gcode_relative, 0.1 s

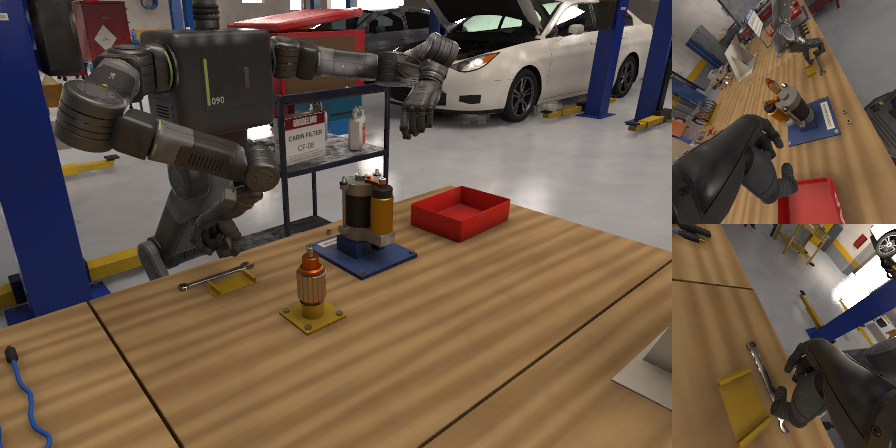R 313 -234 845, 1 0 -100, -88 -47 -1, 12, tips 18 28 107, 18 66 107, 6 43 74, -10 40 66, -21 39 60. L 460 242 1032, 0 0 -100, -20 98 0, 14, tips 17 -27 107, 17 -67 108, 7 -43 74, -10 -40 66, -22 -39 59. Base. Camera 1147 -740 1312, -64 66 -39, 72 69 -2

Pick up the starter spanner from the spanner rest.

T1 G91 G1 X-0.4 Y-0.1 Z-3.1 A-0.2 B-0.1 C-7.5 S12.5
T2 G91 G1 X0.0 Y0.0 Z0.0 A0.0 B0.0 C0.0 S13.7
